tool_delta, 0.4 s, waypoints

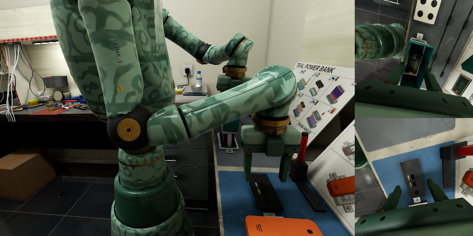R 192 288 371, 1 100 0, 99 -1 -14, 68. L 179 207 642, -8 100 5, 99 9 -12, 51. Base. Camera 338, -2 33 94, 100 6 0

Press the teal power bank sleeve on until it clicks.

R500500500 L503496505494498500491 B500500500
